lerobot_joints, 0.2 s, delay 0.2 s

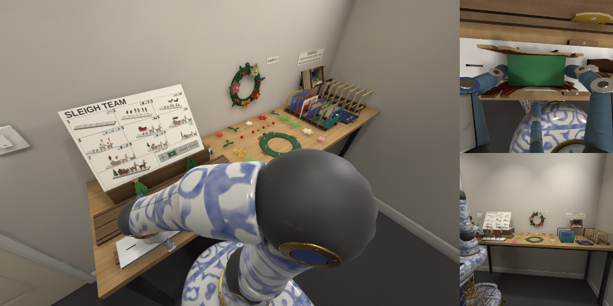R joints -24 -11 12 143 -20 37 170, 329 123 53, 32 -8 -94, -47 -88 -8, 88, tips 0 -55 146, 47 29 147, -41 23 146. Torso joints 402. Base. Head -38 42. Camera 6 100 613, 59 -46 -67, -61 -79 0
{"j1.pos": -23.8, "j2.pos": -11.3, "j3.pos": 12.0, "j4.pos": 143.0, "j5.pos": -20.4, "j6.pos": 37.2, "j7.pos": 169.8, "grip.pos": 62, "thumb_x.pos": 0.0, "thumb_y.pos": -54.6, "thumb_z.pos": 146.3, "index_x.pos": 47.2, "index_y.pos": 28.7, "index_z.pos": 146.7, "middle_x.pos": -40.5, "middle_y.pos": 22.9, "middle_z.pos": 146.3, "t1.pos": 401.8, "forward.pos": 0.0, "left.pos": 0.0, "turn_left.pos": 0.0, "pan.pos": -37.9, "tilt.pos": 42.1}

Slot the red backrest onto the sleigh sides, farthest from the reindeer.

{"j1.pos": -23.9, "j2.pos": -11.6, "j3.pos": 11.9, "j4.pos": 142.6, "j5.pos": -20.0, "j6.pos": 37.8, "j7.pos": 169.3, "grip.pos": 72, "thumb_x.pos": 0.0, "thumb_y.pos": -59.5, "thumb_z.pos": 146.3, "index_x.pos": 51.5, "index_y.pos": 30.6, "index_z.pos": 146.8, "middle_x.pos": -51.3, "middle_y.pos": 29.4, "middle_z.pos": 146.3, "t1.pos": 401.8, "forward.pos": 0.0, "left.pos": 0.0, "turn_left.pos": 0.0, "pan.pos": -37.8, "tilt.pos": 42.1}
